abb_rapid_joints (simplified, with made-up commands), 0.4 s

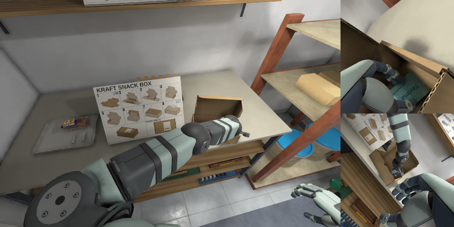R joints 169 55 -14 136 -4 -5 -85, 403 -219 201, 17 19 -97, 64 72 26, 37, tips 13 14 104, 18 64 105, 4 64 105, -10 64 102. L joints 86 -19 11 30 31 -18 10, 690 57 20, 1 0 -100, -96 -27 -1, 39, tips 13 -14 104, 19 -63 105, 5 -68 106, -8 -36 47. Torso joints 748. Base. Head 33 47. Camera 122 41 681, 57 37 -73, 54 -84 0
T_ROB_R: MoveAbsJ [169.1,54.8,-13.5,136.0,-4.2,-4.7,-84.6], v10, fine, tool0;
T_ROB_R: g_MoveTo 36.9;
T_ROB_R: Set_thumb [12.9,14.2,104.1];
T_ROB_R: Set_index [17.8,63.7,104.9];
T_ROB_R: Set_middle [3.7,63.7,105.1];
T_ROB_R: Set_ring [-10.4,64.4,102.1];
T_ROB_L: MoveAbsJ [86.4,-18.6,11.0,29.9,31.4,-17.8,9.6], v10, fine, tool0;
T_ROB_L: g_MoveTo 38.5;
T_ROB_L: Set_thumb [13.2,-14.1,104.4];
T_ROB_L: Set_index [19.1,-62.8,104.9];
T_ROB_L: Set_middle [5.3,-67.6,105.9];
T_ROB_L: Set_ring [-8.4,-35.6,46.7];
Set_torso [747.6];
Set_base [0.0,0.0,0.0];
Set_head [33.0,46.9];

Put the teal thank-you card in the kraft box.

T_ROB_R: g_MoveTo 37.3;
T_ROB_R: Set_thumb [13.0,14.3,104.1];
T_ROB_R: Set_index [17.8,63.8,105.0];
T_ROB_L: MoveAbsJ [87.1,-18.4,11.4,30.7,31.4,-17.8,9.5], v10, fine, tool0;
T_ROB_L: g_MoveTo 53.3;
T_ROB_L: Set_thumb [12.1,-5.1,104.4];
T_ROB_L: Set_index [20.2,-74.0,105.0];
T_ROB_L: Set_middle [5.3,-73.7,105.1];
T_ROB_L: Set_ring [-8.3,-34.0,53.8];
Set_base [0.0,0.1,0.0];
